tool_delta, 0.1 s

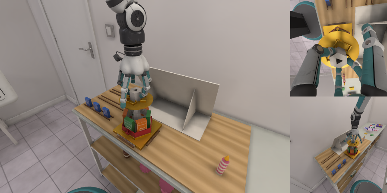R -41 270 441, 0 100 0, 99 0 -12, 42, tips 0 -28 146, 92 -30 144, 18 23 146, -18 24 146, -89 -29 145. Base. Camera 497, -1 55 83, 100 2 0

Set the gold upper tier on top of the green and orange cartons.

R499500504500500500486t500512495i500501500m493490495r506491496l500500500 B500500500
